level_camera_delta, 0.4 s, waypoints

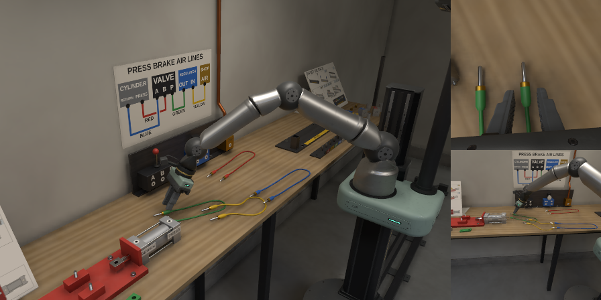R -191 709 1080, -44 87 -23, -45 0 89, 26. Camera 1598, 1 42 91, 100 -2 0

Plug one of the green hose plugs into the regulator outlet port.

R495522497500499501500
